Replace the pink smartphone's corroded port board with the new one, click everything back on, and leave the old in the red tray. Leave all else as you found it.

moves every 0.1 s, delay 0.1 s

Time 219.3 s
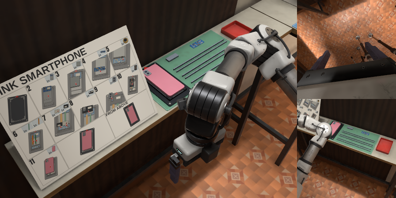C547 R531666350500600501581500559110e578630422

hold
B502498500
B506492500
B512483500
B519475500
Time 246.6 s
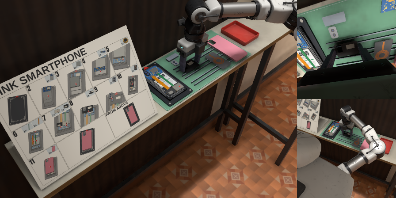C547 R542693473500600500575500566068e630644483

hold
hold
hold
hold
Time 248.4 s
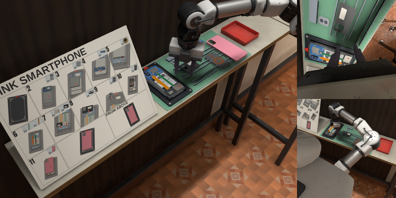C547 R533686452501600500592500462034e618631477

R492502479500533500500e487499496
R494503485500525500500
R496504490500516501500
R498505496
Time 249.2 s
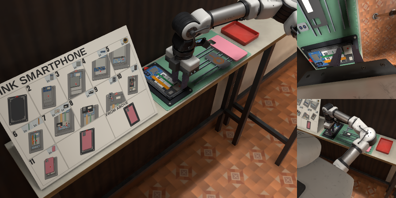C547 R530689444500600500566499425034e613631476

hold
R501502500
R501503500
R501504500
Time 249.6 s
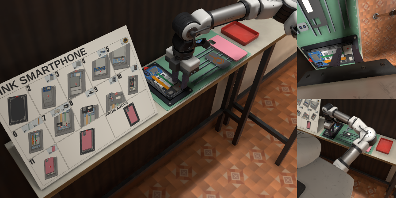C547 R530689444500600500566500425034e614631476

R500503500
R500503500
hold
hold
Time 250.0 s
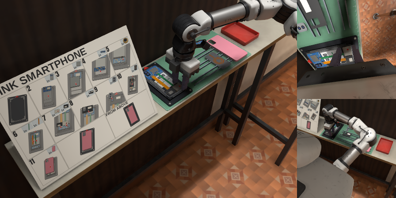C547 R530690444500600500566500425034e614632476

R500500500500500500489
hold
hold
hold
hold
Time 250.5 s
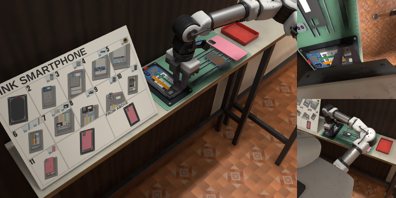C547 R530690444500600500566500425026e614632476

hold
R500500500500500500496
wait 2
R501497500
R502493501
R506492504
R514493509
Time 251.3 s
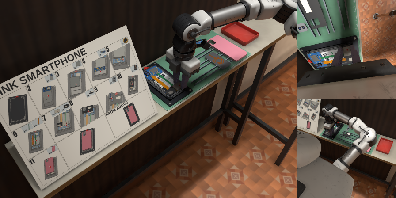C547 R531689445500600500566500425025e615631476

R528496518
R540498526
R543502528
R539504525
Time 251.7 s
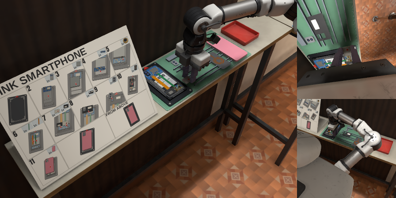C547 R541687451500600500566500425025e626630479

R528507518
R517507511
R508508505
R503507502
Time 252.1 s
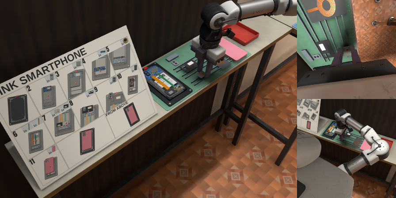C547 R553690459500600500566500425025e640633481

R500506500
R500504500
R500503500
R500502500500500500514
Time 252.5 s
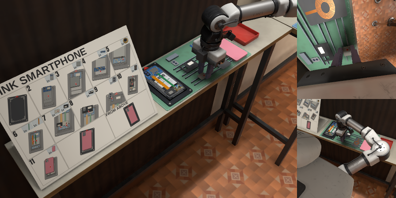C547 R554692459500600500566500425025e640634481

R500501500500500500506
hold
hold
hold
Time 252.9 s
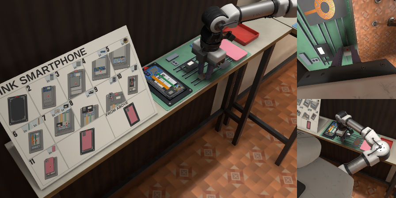C547 R554692459500600500566500425031e640634481

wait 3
R500497500
R499494500500499500507
R496492497500495500500
R492493493500488500500
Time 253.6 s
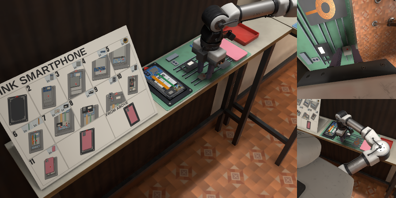C547 R553691459500600500567500426031e640633481

R484493487500476500500
R477493481500465500500
R473493478500460500500
R472494478500459500500
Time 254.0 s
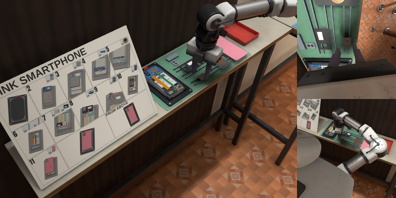C547 R546688453500600500590500456038e629635481

R473496478500459500500
R473497478500459500500
R473499478500459501500
R473500478500460501500
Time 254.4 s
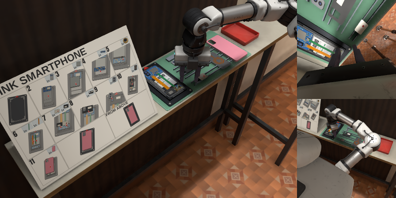C547 R535686444501600500599499512038e615638479

R475502480500463500500
R478503482500467500500
R484504487500476500500
R490505492500485501500
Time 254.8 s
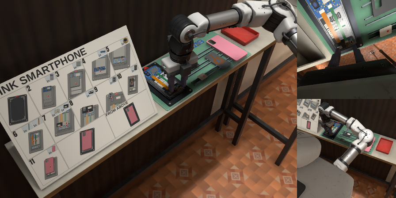C547 R525687436500600500581500559038e604641475

R496506497500493501500
R499507499
R500507500
R500505500
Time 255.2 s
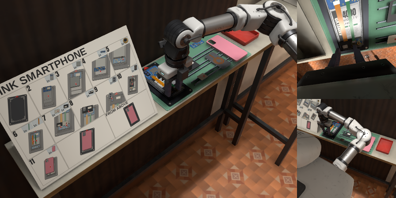C547 R524690435500600500575500566038e603643475

R500503500
R500502500500500500490
hold
hold
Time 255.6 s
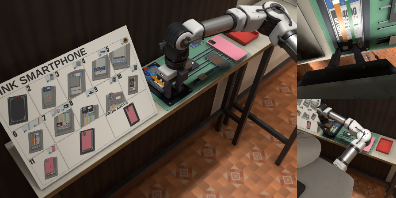C547 R524691435500600500575500566038e603643475

hold
hold
hold
hold
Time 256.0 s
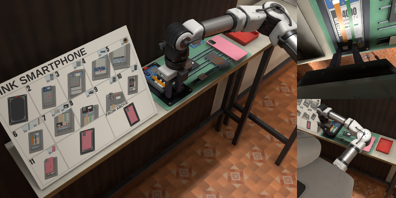C547 R524691435500600500575500566032e603643475

R500501500500500500496
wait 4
R500497500
R500494501
R502491508
R505493517
R510494534
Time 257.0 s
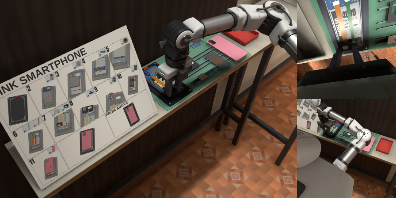C547 R524688437500600500575500566032e605642476

R514495547
R516497555
R516499556
R517501557
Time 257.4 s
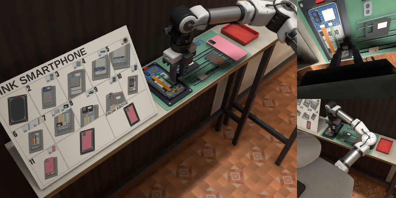C547 R530687456500600500575500566032e616643480

R517503556
R515505551
R513506545
R510507532
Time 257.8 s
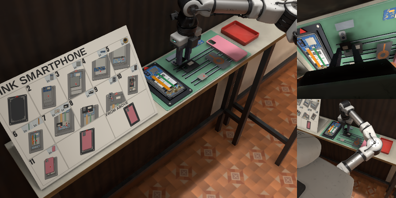C547 R536688478500600500575500566032e625646483

R506508521
R502511509
R501513503
R500511500
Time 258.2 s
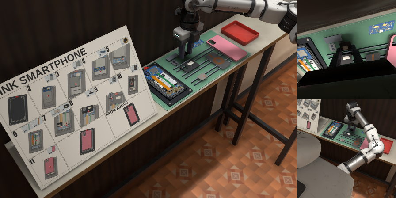C547 R538692485500600500575500566032e627648483

R500506500
R500503500
R500502500500500500514
R500501500500500500506
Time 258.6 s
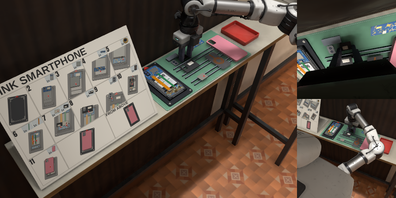C547 R538695486500600500575500566032e627649484

hold
hold
hold
hold
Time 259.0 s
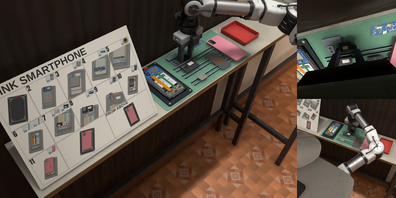C547 R538695485500600500575500566038e627649484

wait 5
R500494500
R500489499
R498487494500498500500
R497490486500495500475
R495490471500490500500
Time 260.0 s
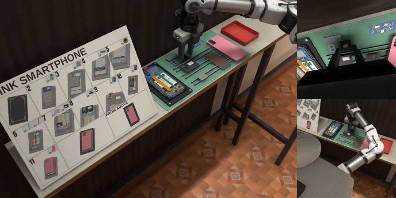C547 R538691484500600500574500568038e626647483

R493490459500486500500
R492491453500484500500
R492493452500483499500
R492496452500483499500
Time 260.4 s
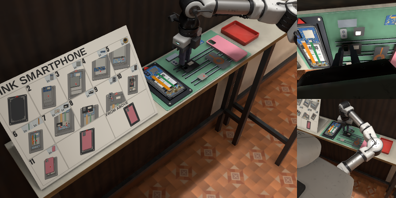C547 R536687470500600500562500579014e623645482

R492498453499483500500
R492501456499485500500
R493503462499487500500
R495504472500490500500
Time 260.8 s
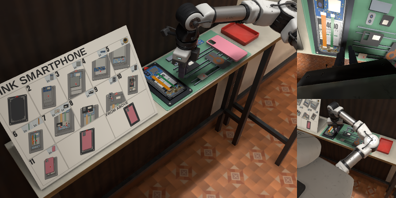C547 R532686449500600500539500592013e613644480

R498505483500494500500
R499508492500497500500
R500510498
R500508500
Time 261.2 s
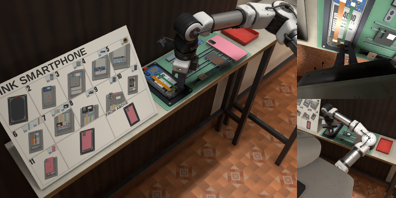C547 R531689443500600500532499595013e611645479

R500505500
R500503500
hold
hold
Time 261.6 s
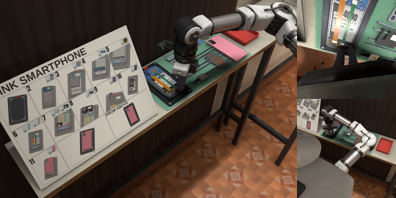C547 R531691443500600500532500595013e611646479

R500501500500500500495
hold
hold
hold
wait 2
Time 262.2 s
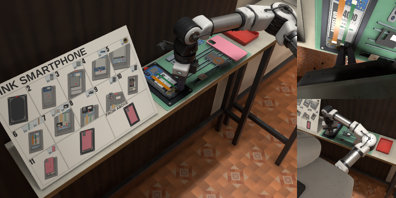C547 R531691443500600501532499595009e611646479

hold
hold
R499497500
R500494501
R502492508500502500500
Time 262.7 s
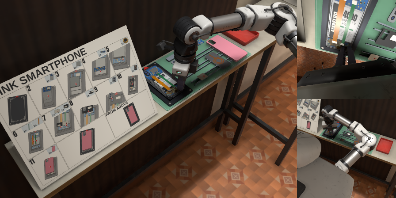C547 R531690443500600500532500595009e611646479

R506492518500505500500
R511493535500510500500
R516495549500514500500
R519497558500517500500
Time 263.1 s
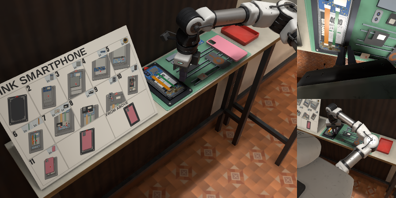C547 R535687456500600500544500590009e619645481

R520498559500517500500
R519500559500517500500
R519502558500516500500
R518505554500515500500
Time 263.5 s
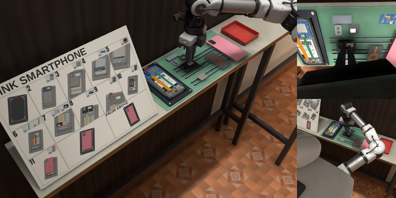C547 R543687480500600500564500577009e631646484

R516506547501514500500
R511507534501510500500
R507508521501506500500
R503512509
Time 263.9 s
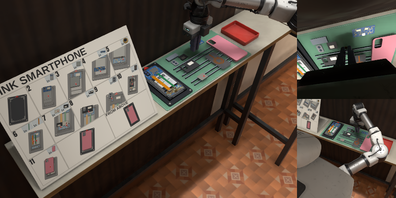C547 R548690495500600500574500567009e635647484

R501514503500501500500
R500512500
R500507500
R500503500
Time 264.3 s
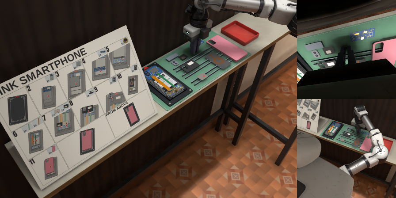C547 R548695495500600500575500566009e636649485

R500502500500500500506
hold
hold
hold
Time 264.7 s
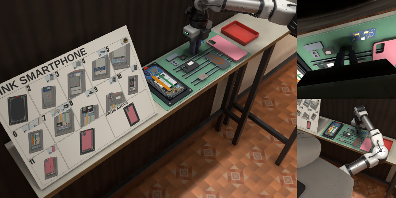C547 R548695495500600500575500566014e636649485

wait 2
R500494500
R499488499500501500540
R496486495500505500540
R492489489500512500540
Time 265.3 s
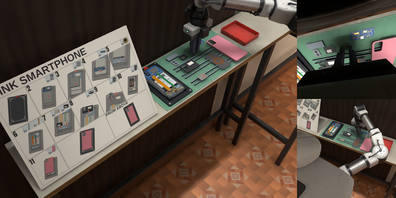C547 R548691495500600500577500564020e635648484

R485490477499524500540
R479490466498534500540
R475491461498540500540
R474493461498541500540
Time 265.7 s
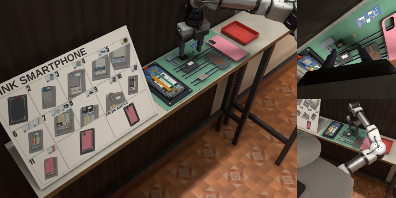C547 R540687483500600498597501526078e628644483

R474495461498541500529
R474496461498541501500
R475498461498541501500
R475500462498541500500
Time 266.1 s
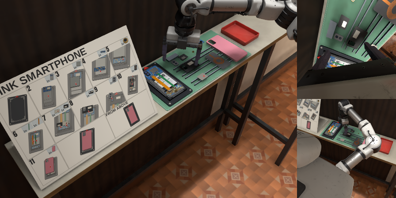C547 R529686467498600497595501469107e619639480

R476501465498538500500
R479503469498533500500
R485504478499524501500
R491505486499515501500
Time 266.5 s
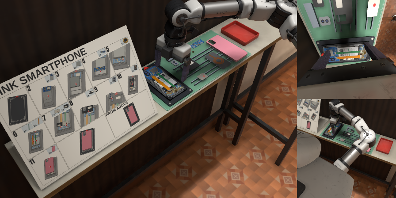C547 R521687454496600496571500429107e610636477

R496506494499507500500
R499505498500502500500
R500503500
hold
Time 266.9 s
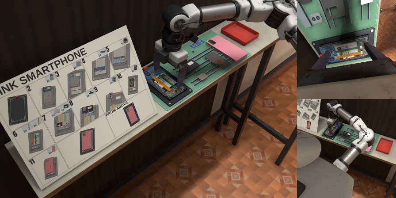C547 R520689452495600496566500425107e609637476

hold
R500503500
R500505500
R500506500
R500504500
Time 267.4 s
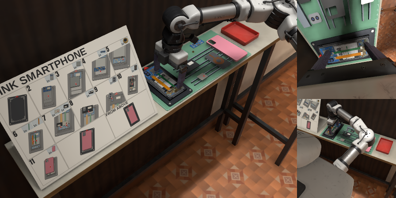C547 R520690452495600496566500425107e609637477

R500503500
hold
hold
R500501500499500500489
hold
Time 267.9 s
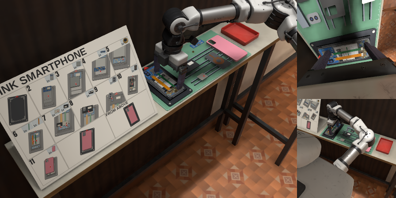C547 R520691452495600496566500425106e609638477

hold
hold
R500501500
hold
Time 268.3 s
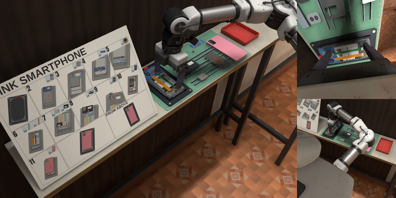C547 R520691453495600496566500425099e609638477

hold
R500501500500500499496
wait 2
R500498500
R502494501
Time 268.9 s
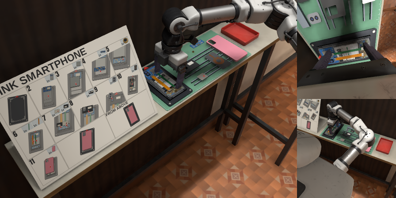C547 R520691453496600496566500425099e609638477

R507492506
R514493514
R523496526
R530500534
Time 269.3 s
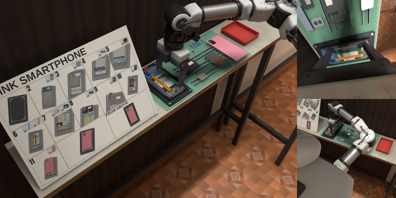C547 R524688456496600496566500425099e615637478

R527505529
R518508519
R508510509500500500500
R503511503
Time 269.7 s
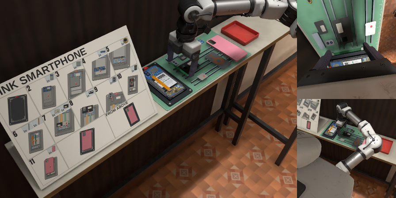C547 R533690467496600496566500425099e624639481

R501509500
R500506500
R499503500
R500502500500500500514
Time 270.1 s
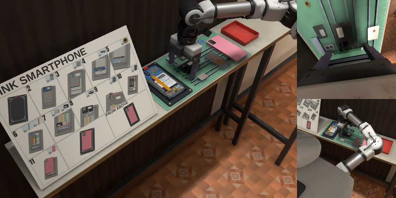C547 R534694467495600496566500425099e625640482

R500501500500500500506
hold
hold
hold
